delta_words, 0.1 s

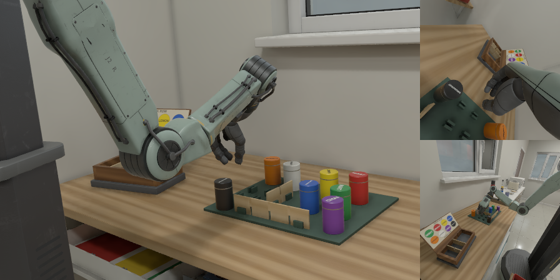R 28 358 1283, 16 96 24, -78 -3 63, 18, tips 20 37 149, 30 74 149, 8 74 150, -14 48 80. Base. Camera 1274, -2 23 97, 100 8 0

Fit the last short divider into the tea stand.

R right 43 near 30 tipnear 1 cw 1 tipright 1t500500500i500499500m500499500r500500499 B500500500
